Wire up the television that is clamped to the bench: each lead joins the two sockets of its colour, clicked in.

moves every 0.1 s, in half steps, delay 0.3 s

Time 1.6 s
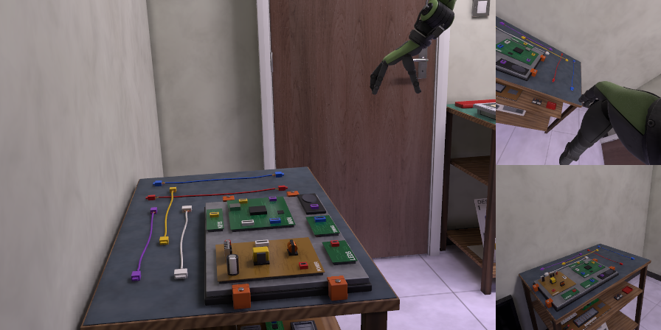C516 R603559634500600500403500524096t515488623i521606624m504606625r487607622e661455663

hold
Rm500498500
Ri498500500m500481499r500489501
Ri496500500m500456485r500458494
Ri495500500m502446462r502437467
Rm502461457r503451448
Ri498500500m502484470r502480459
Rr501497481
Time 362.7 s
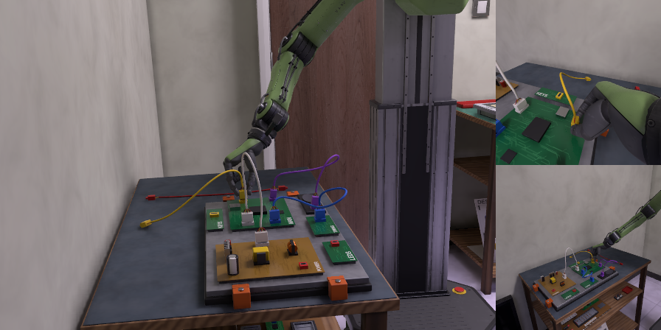C516 R493609574506587451400502491005t514533624i515561625m507545563r490543556e537531660

R496508502498494500500
R494508503494480501500
R496508504492474503500
R500508504494478501500
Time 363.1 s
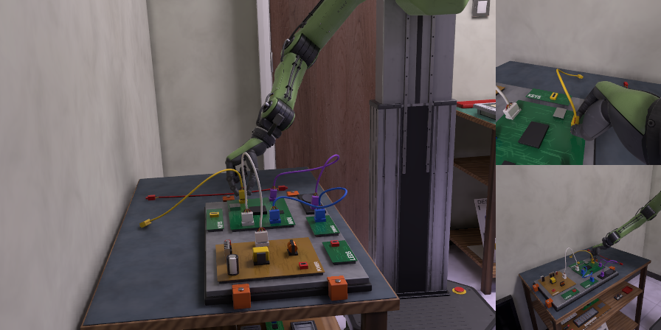C516 R493609574503588452400503499005t514533624i515561625m507545563r490543556e538532658

R502508502500494500500
R502508500506510499500
R502508500506512499500
hold
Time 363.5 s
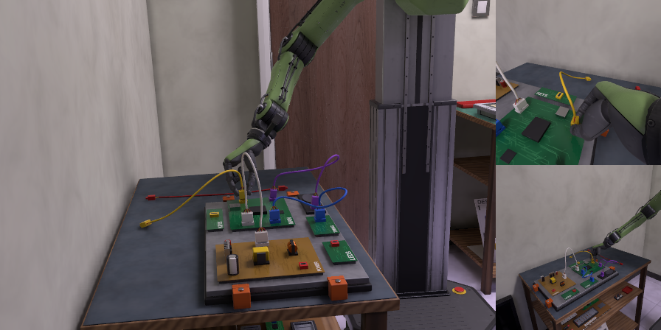C516 R492609574508586449401501486005t515533624i515561625m507545563r490543556e537530660

hold
R500504500
R500502500500500500500
R500500502496500498500
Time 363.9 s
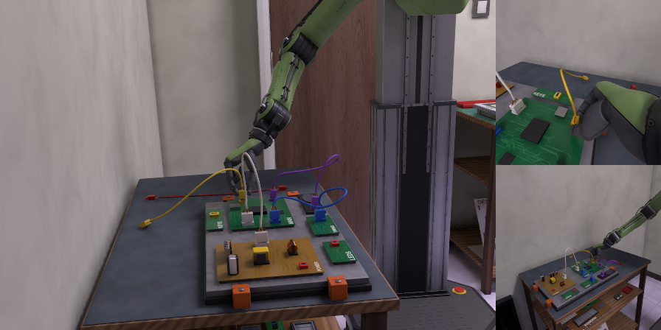C516 R492609574506587451400502491005t515533624i515561625m507545563r490543556e537531660

R500500502493500495500
R498500502491500495500
R498502504491500495500
hold
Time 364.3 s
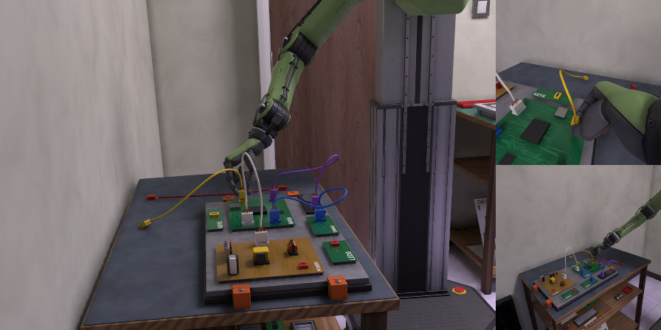C516 R492609574507585448400503491005t515533624i515561625m507545563r490543556e537530661

hold
hold
hold
hold
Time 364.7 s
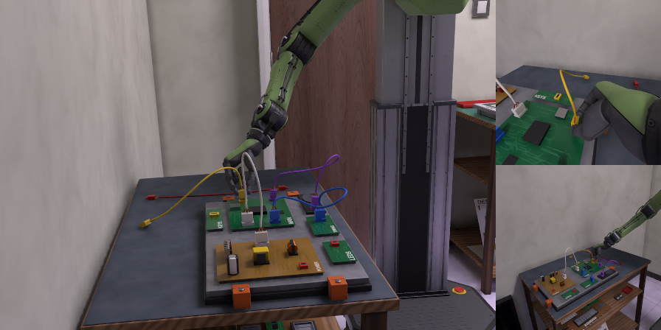C516 R492609574509583445401505491005t514533624i515561625m507545563r490543556e536530662

R502500498500502500500
R504500496500504498500
R505500494502504498500t502520493i503481493
R502502496502504500500
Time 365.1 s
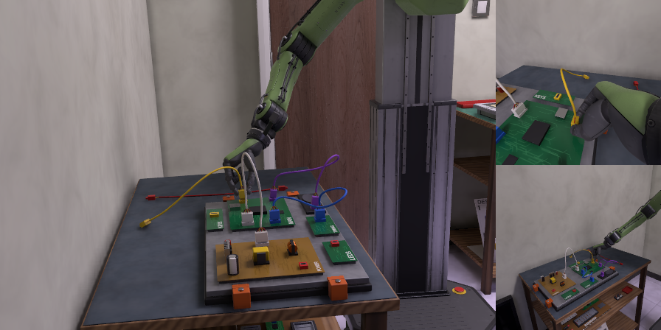C516 R492609574509583445400505492005t514533624i515561625m507545563r490543556e536530662

hold
R502504500
hold
R502504500
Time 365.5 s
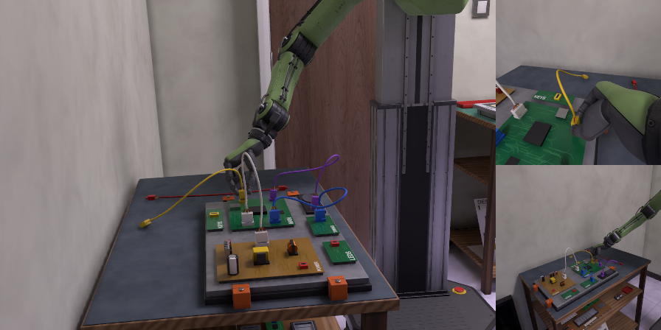C516 R493608574508583445400505494005t514533624i515561625m507545563r490543556e537530661

R500504502
R500504502502502500500
R500504502502506498500t503520493
R500504500502508498500
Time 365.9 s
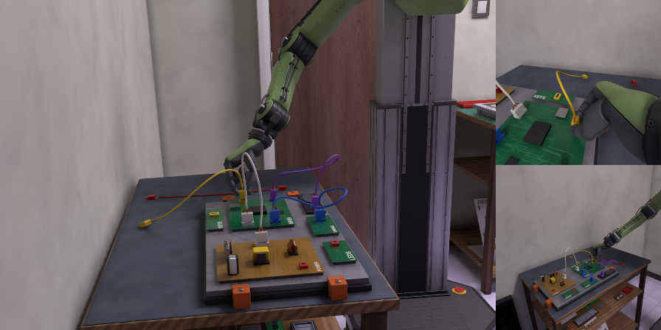C516 R493609574508583445400506494005t514533624i515561625m507545563r490543556e537530661

R496504500498496500500
R496504500496486502500
R496504502500494502500
R498504500504508498500
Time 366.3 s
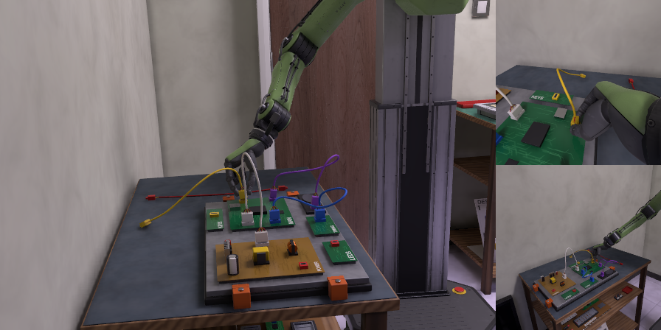C516 R493609574506584446400506498005t515533624i515561625m507545563r490543556e537531660

R500504498502506498500
R500504498500496500500
hold
R500504500500496500500
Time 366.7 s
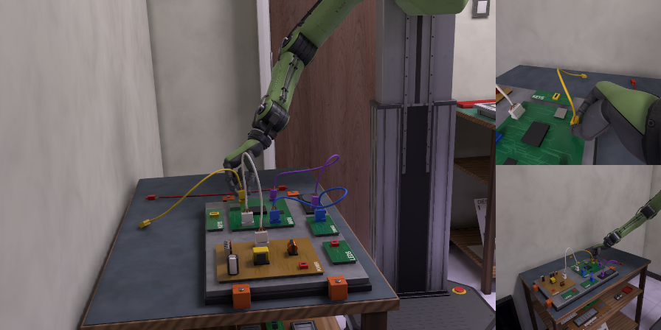C516 R492609574507583445400506496005t516533624i515561625m507545563r490543556e537531660

hold
hold
hold
R498504500500500500500
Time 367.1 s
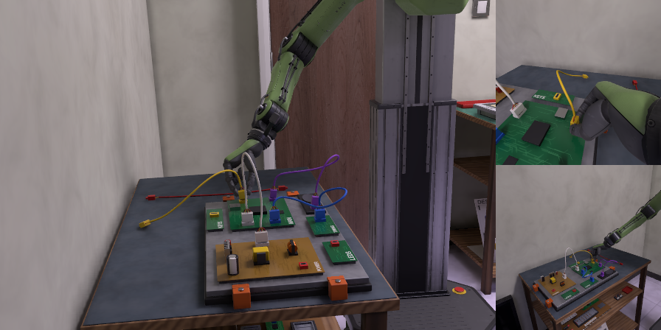C516 R492609574508583445400505493005t516533624i515561625m507545563r490543556e537530661

R496502500500494502500t500519493
R496502500502490504500
R498504498507498505500
R498504498512508503500
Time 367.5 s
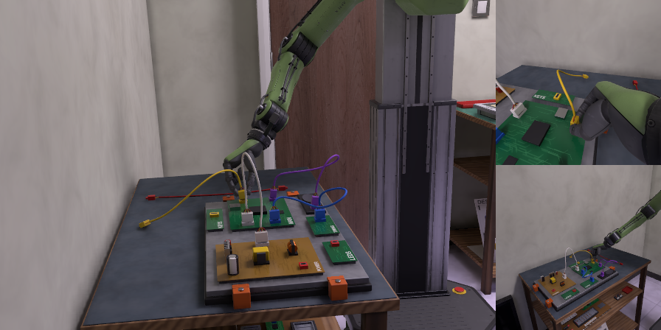C516 R492609574509583445400505491005t516533624i515561625m507545563r490543556e537530661

R498504498509502505500
R498504500504490504500
R498506500502494502500
R498506500502502500500
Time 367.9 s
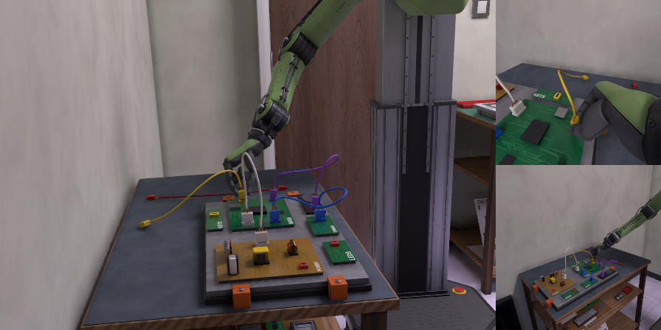C516 R492609574506586450400502491005t516533624i515561625m507545563r490543556e537531660

R500506500
R500506500502502500500
hold
hold
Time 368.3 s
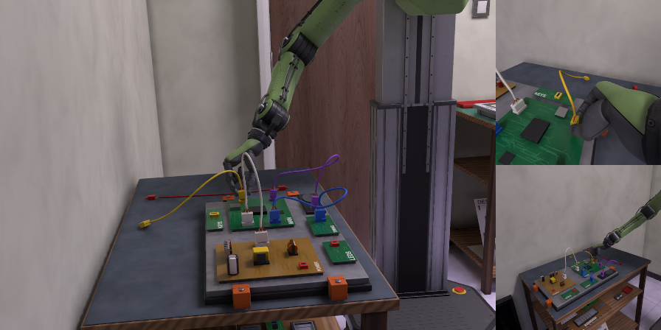C516 R492609574506587450401501490005t516533624i515561625m507545563r490543556e537531660

Rt499523492i504477491
R498508502500494500500t501533485i506468484
R498508502498490502500t502534484i507467483
R496508504496488502500
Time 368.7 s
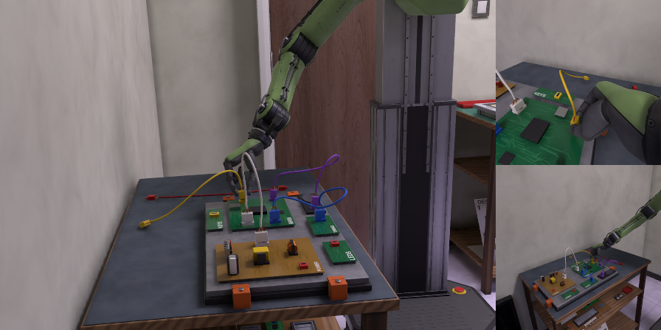C516 R492609574506587451401501490005t516533624i515561625m507545563r490543556e537531660

R496510504496488502500
R498510502502500500500
R502510502508514499500
R504510500510522497500
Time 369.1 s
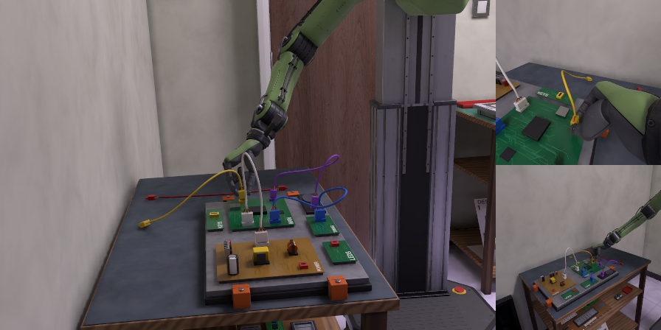C516 R492609574510585449402500482004t516534624i515561625m507545563r490543556e536530661

R504510500508520497500
R502512502502506498500
R500512502498490500500
hold
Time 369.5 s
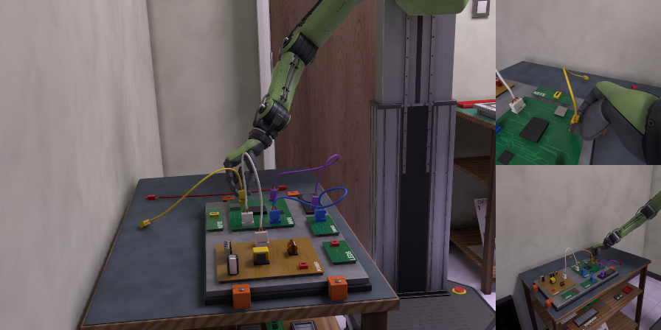C516 R493609574505588452400502493004t517534624i515561625m507545563r490543556e537531659

R500512504500494500500t501533485
R500512502
hold
hold
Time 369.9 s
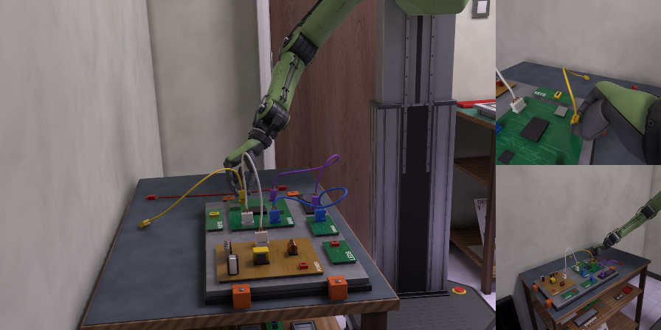C516 R492609574507587450401501488004t517534624i515561625m507545563r490543556e537531660

R500510502498496500500
R500508500496492500500
R500506500498502498500
R500506498500514496500
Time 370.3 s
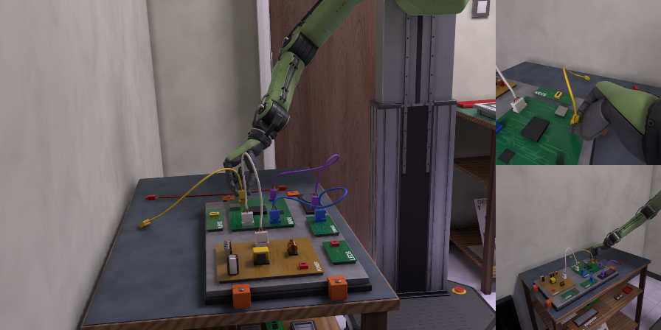C516 R492609574508586450401501487004t517534624i515561625m507545563r490543556e537530660

R500506498496504496500
R498506500492488499500
R498508500496496498500
R500508500502510496500
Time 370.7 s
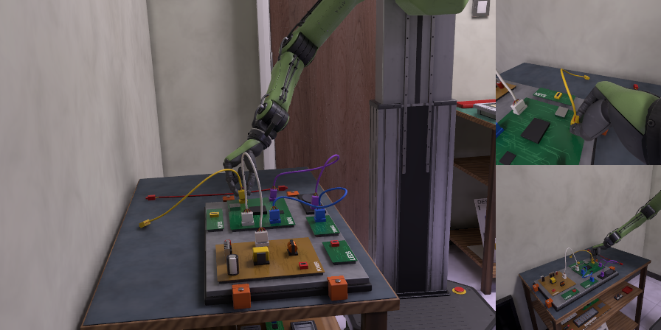C516 R492609574508585448401503489004t516534624i515561625m507545563r490543556e537530660

R500508498502506498500
R500508498498494500500
R498508500498492500500
hold
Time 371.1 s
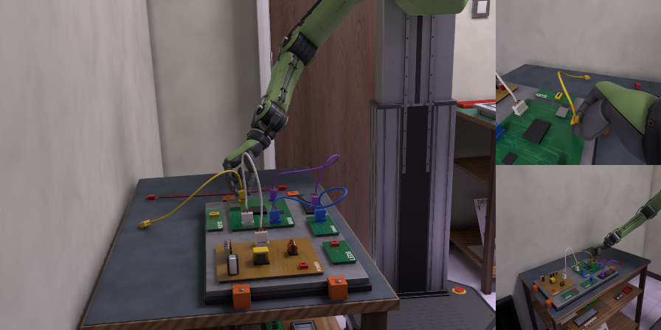C516 R492609574509584446401503489004t515534624i515561625m507545563r490543556e537530660

hold
hold
hold
Rt501533485
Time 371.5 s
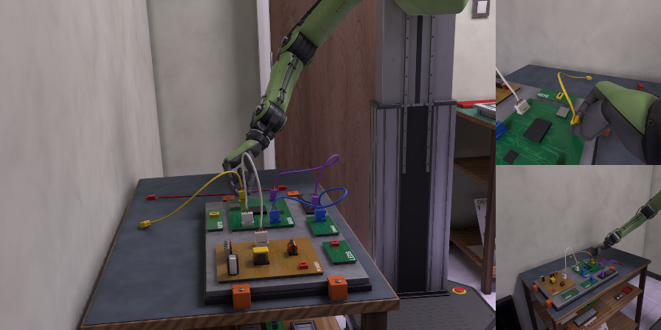C516 R492609574510583445401503486004t515534624i515561625m507545563r490543556e537530661

R500508500502502500500
R500508500504506498500
R500508498506512499500
R500508500506514499500
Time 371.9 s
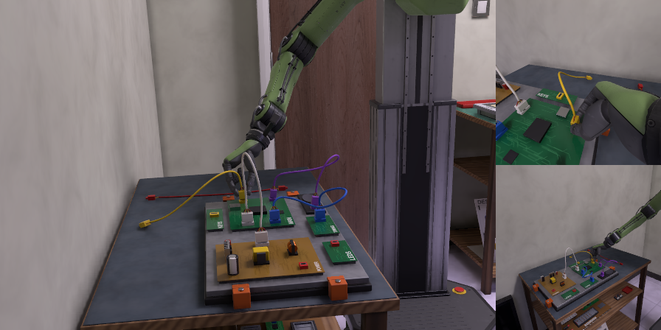C516 R492609574510583446401503486004t515534624i515561625m507545563r490543556e537530661

R500510500504508498500
R500510500498494500500
R500510502498490500500
R498510502502500500500
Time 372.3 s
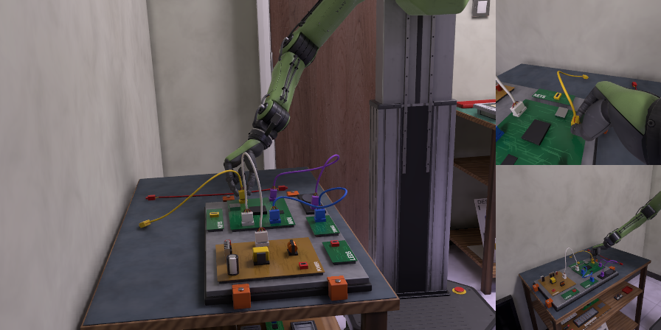C516 R493609574507585448400504494004t514534624i515561625m507545563r490543556e537531660

R500510500504506498500
R500510500502500500500
R500512500500496500500
hold
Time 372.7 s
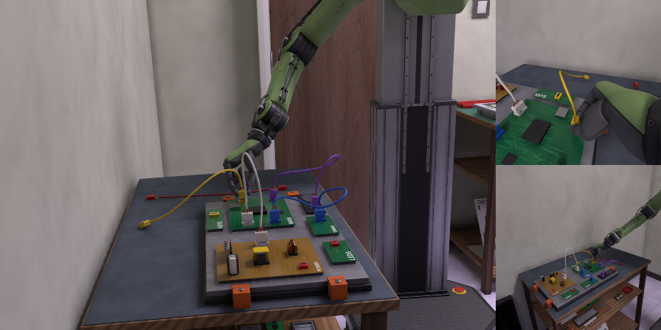C516 R493609574507585447400504492004t514534624i515561625m507545563r490543556e537531660

R500512502502502498500
hold
hold
hold
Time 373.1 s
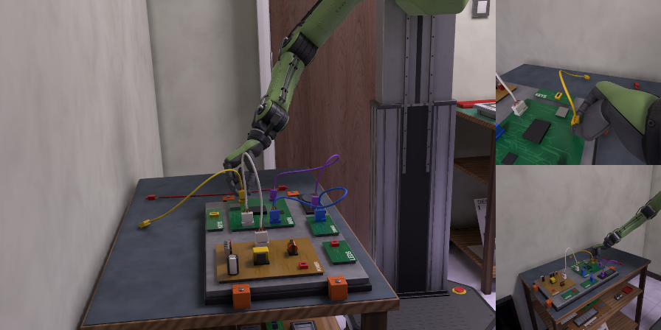C516 R492609574508584447401504491004t514534624i515561625m507545563r490543556e537531660

R500508498506504501500
R500506496512506503500t502531486i506468484
R503504492519506506500t503529488i506470486
R505504493523504509500t502528489i505471487
